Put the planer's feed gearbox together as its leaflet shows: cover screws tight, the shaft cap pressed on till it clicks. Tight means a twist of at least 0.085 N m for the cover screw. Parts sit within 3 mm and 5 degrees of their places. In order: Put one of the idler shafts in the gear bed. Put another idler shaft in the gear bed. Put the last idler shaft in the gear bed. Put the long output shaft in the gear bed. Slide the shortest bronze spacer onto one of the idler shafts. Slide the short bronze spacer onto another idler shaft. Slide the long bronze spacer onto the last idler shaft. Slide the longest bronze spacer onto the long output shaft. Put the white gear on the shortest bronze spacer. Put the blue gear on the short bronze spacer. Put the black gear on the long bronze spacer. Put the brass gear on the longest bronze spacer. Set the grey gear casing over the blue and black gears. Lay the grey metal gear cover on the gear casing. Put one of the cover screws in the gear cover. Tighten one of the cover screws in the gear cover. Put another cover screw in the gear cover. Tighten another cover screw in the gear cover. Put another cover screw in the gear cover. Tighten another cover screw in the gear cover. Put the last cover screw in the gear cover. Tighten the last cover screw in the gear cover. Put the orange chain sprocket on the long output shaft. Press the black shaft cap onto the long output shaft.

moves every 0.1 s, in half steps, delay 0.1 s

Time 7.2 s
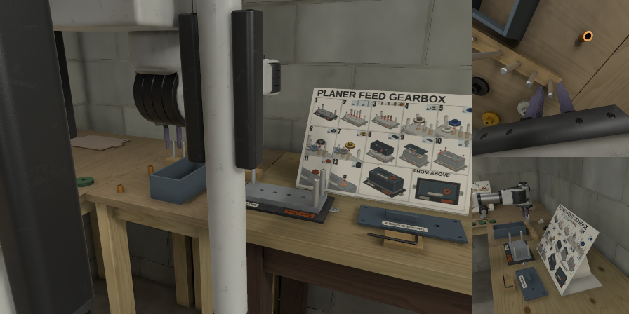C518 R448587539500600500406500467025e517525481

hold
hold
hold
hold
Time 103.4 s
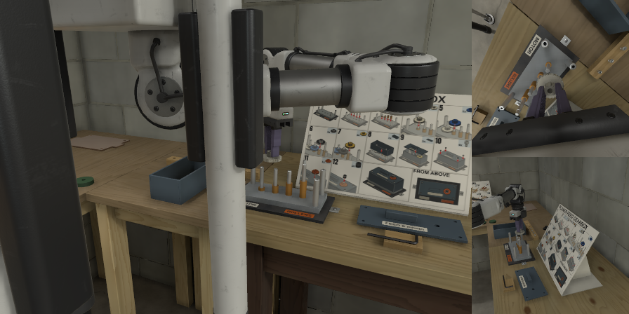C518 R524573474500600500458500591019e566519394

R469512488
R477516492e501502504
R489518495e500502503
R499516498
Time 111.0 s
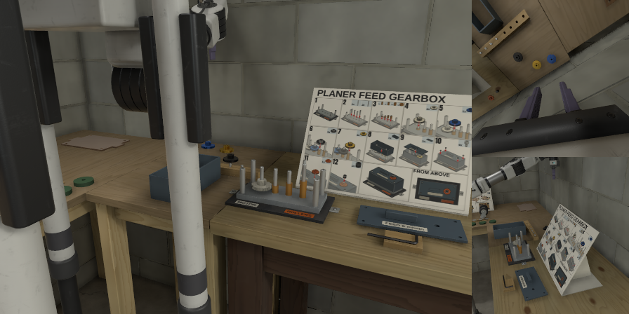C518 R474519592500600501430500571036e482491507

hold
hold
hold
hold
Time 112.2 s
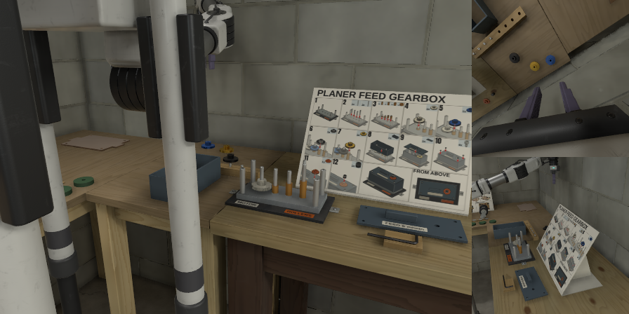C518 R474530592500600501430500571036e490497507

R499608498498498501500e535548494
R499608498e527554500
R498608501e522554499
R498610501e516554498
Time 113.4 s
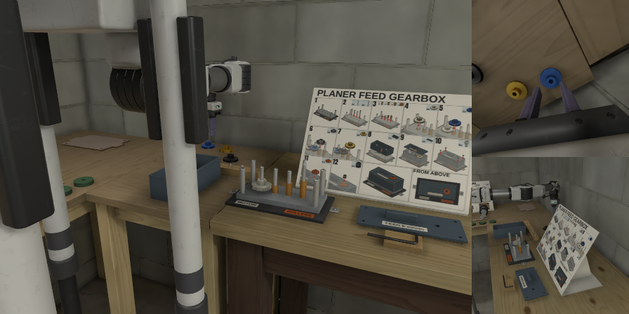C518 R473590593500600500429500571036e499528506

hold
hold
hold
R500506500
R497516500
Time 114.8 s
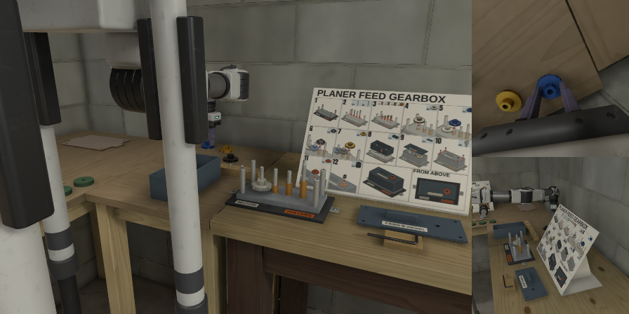C518 R472600593500600500429500571036e498533506

hold
hold
hold
hold
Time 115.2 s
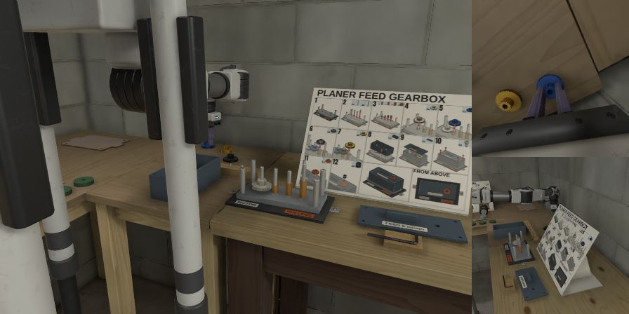C518 R472600593500600500429500570019e498533506

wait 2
R502488496500502500500
R506474488e520478490
R517464466500504500500
R529462440498508501500
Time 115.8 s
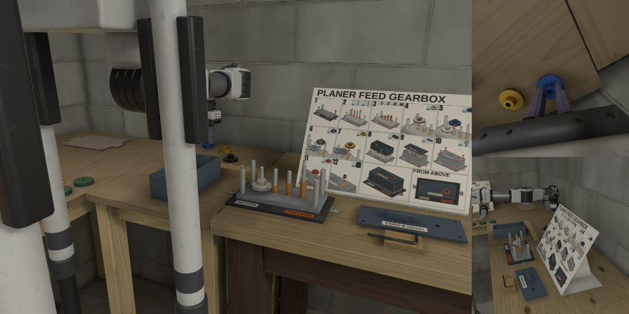C518 R473597592500600500429500571019e500531505

R539466420498510501500
R544470410498510501500
R546474406498512501500e584490425
R546478406498512501500e576484424
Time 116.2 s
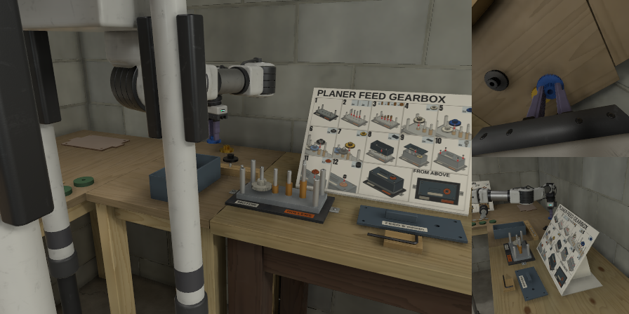C518 R480590576501600501434500575019e518528493

R546480403498512501500e569486421
R546482403497512502500e564492415
R547482405498512501500e558494412
R547484405498512501500e551496410
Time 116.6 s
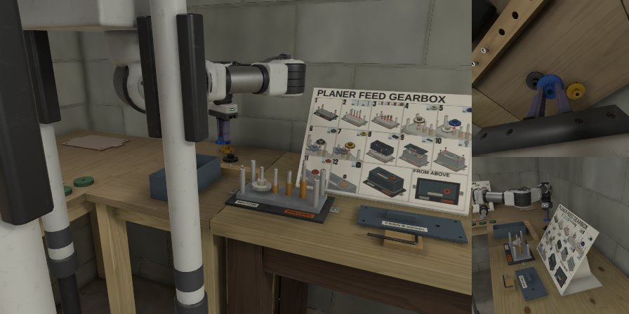C518 R490585556500600501441499581019e533525476

R546486403498512501500e546492406
R546486403498512501500
R547486405498512501500
R547484405498512501500
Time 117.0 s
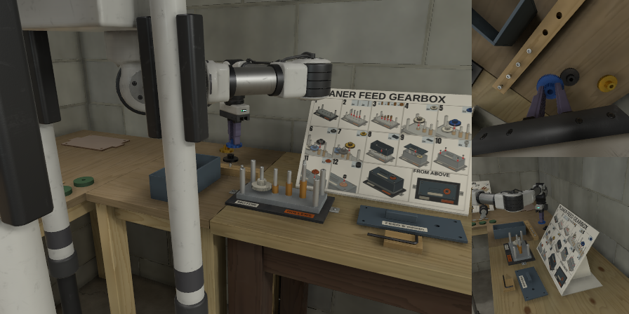C518 R500582535500600501448499586019e544524455

R547488405497512500500e522490396
R547486405497512500500e515490391
R547486405498512501500e507494389
R547486405500512500500e499496385
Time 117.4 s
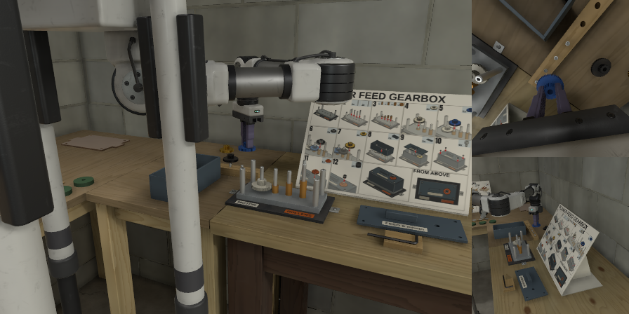C518 R511579514500600500456500590019e548522432

R547488405500512500500
R547488405498512501500
R547486407498510501500
R547486407500510500500
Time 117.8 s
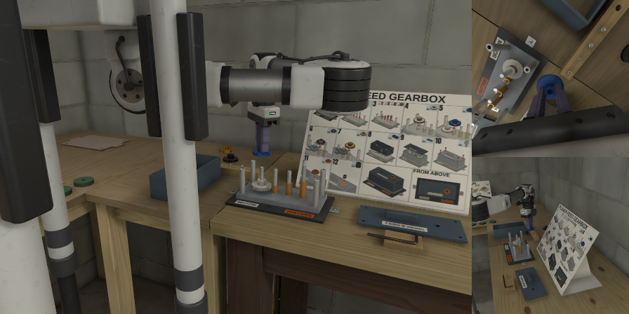C518 R521576493500600501465499594019e546522406

R543488413499512498500
R539488423497510500500
R529492445498506501500e470484441
R517496466500504500500e483486463
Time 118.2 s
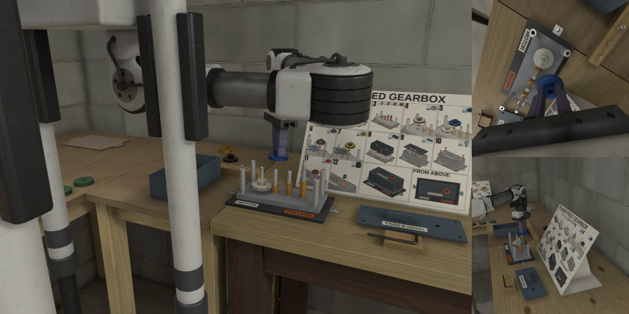C518 R530573475500600500472500596019e539522385

R507498483
hold
hold
hold
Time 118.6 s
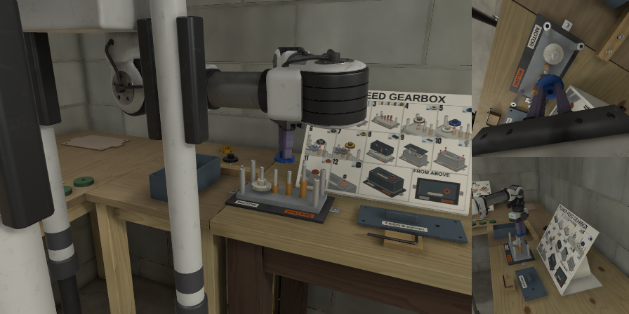C518 R532573470500600500474500596019e536521379

hold
R489506495500502500500
R479510491
R475516489
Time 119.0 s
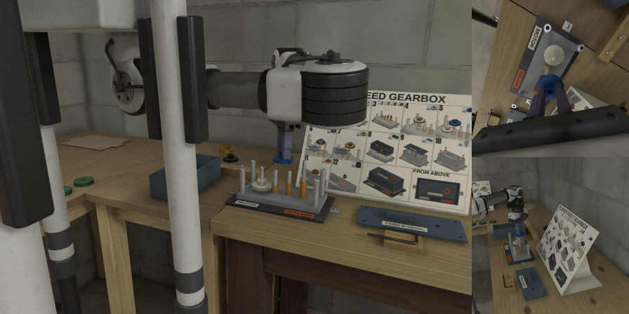C518 R531574469500600500474500597019e535521379

R476522490
R484522494
R494516499
R500508500
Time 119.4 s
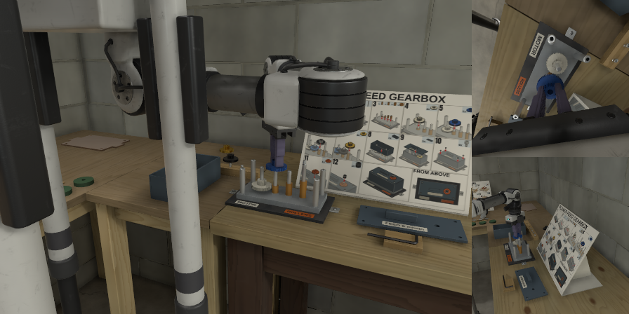C518 R527578468500600500474500597019e534523377

hold
R500500500
hold
R500502500
R500508500
R500516500
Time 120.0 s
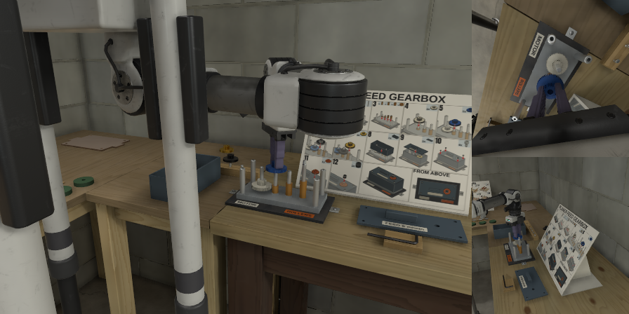C518 R527579468500600500474500597019e534524377

R500528500
R500536500
R500534500
R500528500
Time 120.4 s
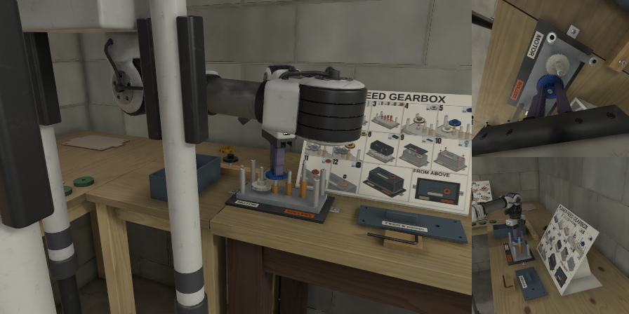C518 R527584468500600500474500597019e534527377

R500520500e500502503
R500512500
R500506500
hold
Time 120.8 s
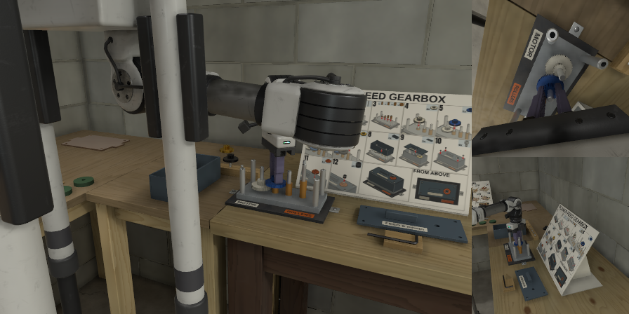C518 R527589468500600500474500597019e534529377

hold
hold
R500500500500500500514
R500500500500500500509
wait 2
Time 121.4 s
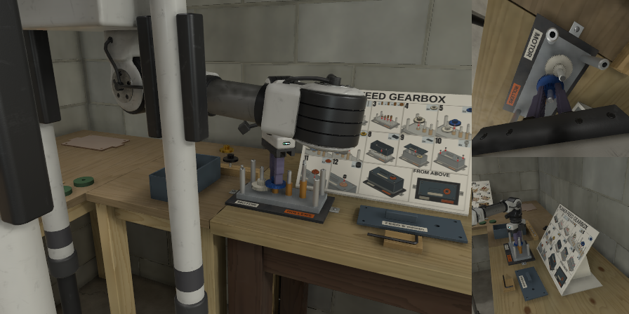C518 R527589468500600500474500597019e534529377

hold
hold
hold
hold
R500486500
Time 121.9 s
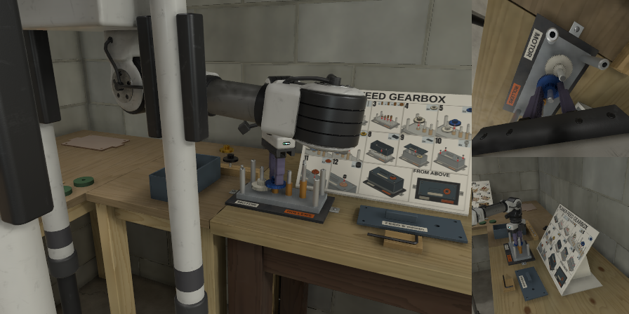C518 R527589468500600500474500597028e534529377

R500472500500500500509
R500456500
R498446504
R490452524
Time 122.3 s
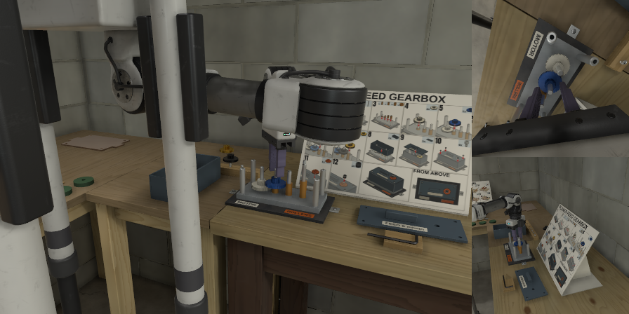C518 R527582468500600500475500597037e534526377

R481466548
R472484574e546484588
R465496592e546488609
R461506600e542496620
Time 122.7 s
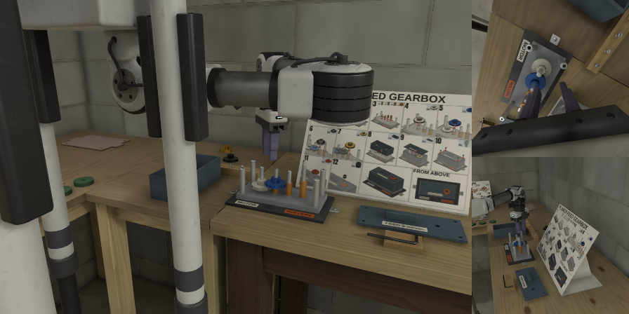C518 R522576480500600500474500597037e540522389

R462512601500500500500e533502622
R462514601e523504621
R461516600e513506621
R461518600e505504617
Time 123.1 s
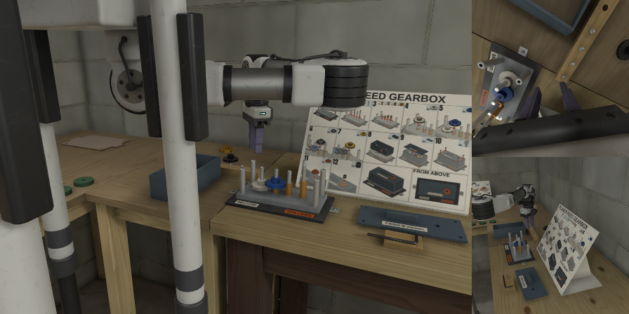C518 R514578502500600500474500597037e548522415

R461520600
R462520601
R462522601
R463524600
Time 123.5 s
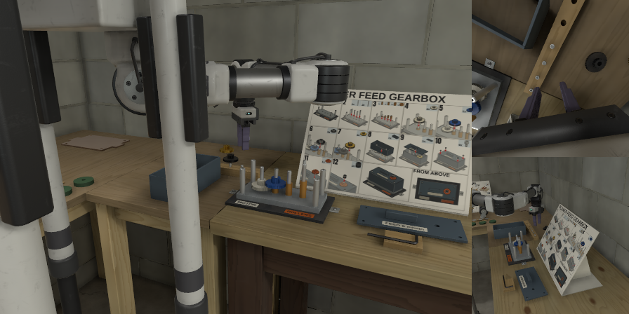C518 R505582524500600499474501597037e547524441

R464524597e468510599
R465526592e465510589
R469526581e464512577
R481524556e474510550
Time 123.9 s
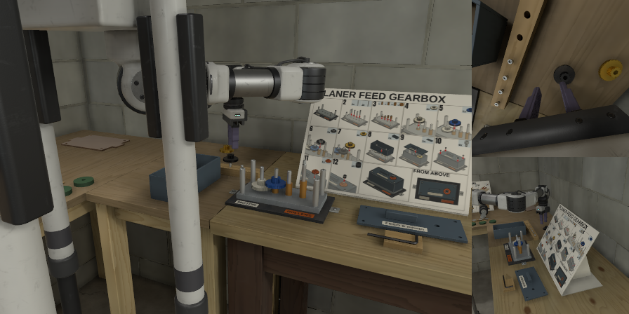C518 R497588544500600499475501597037e540526463

R489518530
R497510512
hold
hold
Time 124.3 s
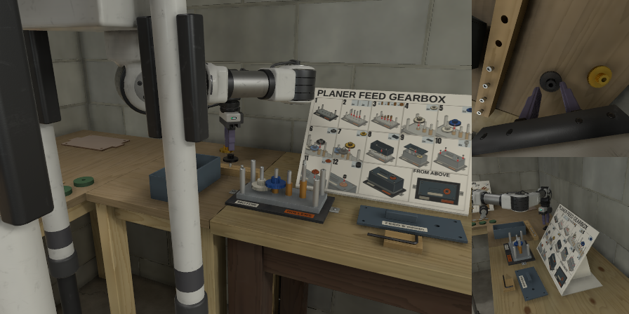C518 R495591551500600500475500597037e536528470

hold
hold
R503506500
R503516500
R504528502
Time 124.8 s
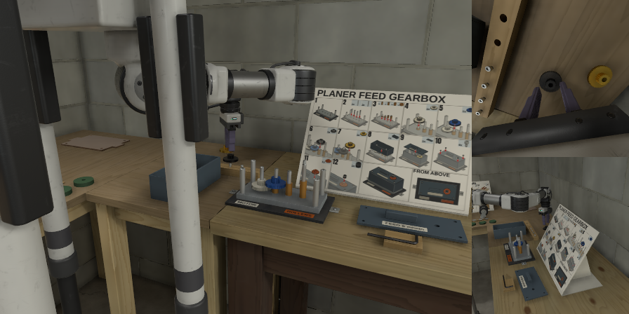C518 R495592551500600500474500597037e537529470

R504536502
R503532500
R502520499
R500510500
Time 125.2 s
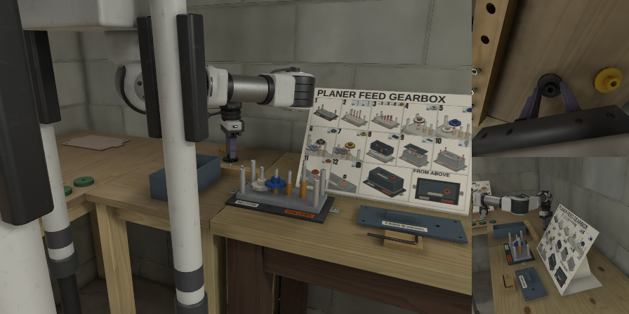C518 R496599551500600500475500597037e536532470

hold
R500500500
R500500500500500500463
hold
R500500500
hold
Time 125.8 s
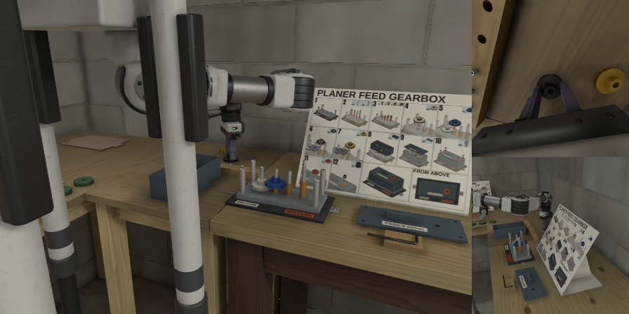C518 R496600551500600500475500597037e536533470

hold
hold
hold
hold
R500488497500498500500
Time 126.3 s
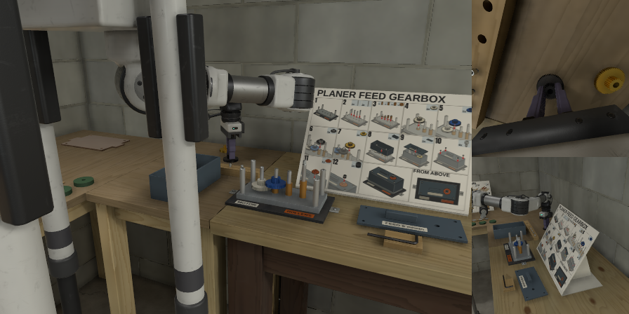C518 R496600551500600500475500597019e536533470

R505474489500492500500
R515464470500480500500e517476473
R524460448500466500500e528468450
R530462429500454500500
